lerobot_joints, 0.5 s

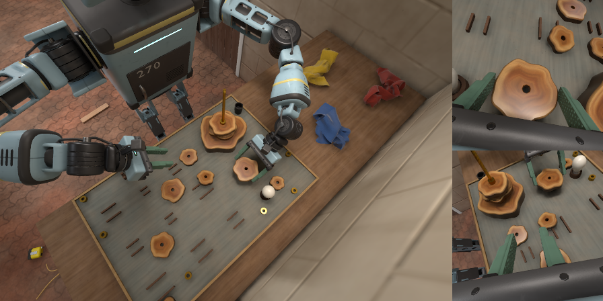R joints 138 69 -118 123 -56 45 -37, 423 -195 204, 18 68 -71, 97 -24 1, 36. L joints 105 22 -106 67 -40 51 -73, 574 19 62, -6 -71 -71, -100 9 0, 94. Torso joints 474. Base. Camera 706 -228 794, -29 29 -91, 64 76 4
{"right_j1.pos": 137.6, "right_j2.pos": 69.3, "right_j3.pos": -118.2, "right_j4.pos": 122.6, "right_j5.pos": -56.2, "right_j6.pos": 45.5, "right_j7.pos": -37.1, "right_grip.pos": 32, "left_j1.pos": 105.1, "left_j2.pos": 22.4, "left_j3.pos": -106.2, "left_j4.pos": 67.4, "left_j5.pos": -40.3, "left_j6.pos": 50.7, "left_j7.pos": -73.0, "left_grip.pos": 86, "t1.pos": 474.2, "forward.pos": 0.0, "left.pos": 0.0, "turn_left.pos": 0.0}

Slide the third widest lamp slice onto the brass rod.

{"right_j1.pos": 137.3, "right_j2.pos": 69.2, "right_j3.pos": -118.4, "right_j4.pos": 122.5, "right_j5.pos": -56.2, "right_j6.pos": 45.3, "right_j7.pos": -37.2, "right_grip.pos": 32, "left_j1.pos": 118.4, "left_j2.pos": 29.8, "left_j3.pos": -106.3, "left_j4.pos": 83.2, "left_j5.pos": -40.6, "left_j6.pos": 51.5, "left_j7.pos": -60.2, "left_grip.pos": 77, "t1.pos": 475.5, "forward.pos": 0.1, "left.pos": 0.0, "turn_left.pos": 0.0}
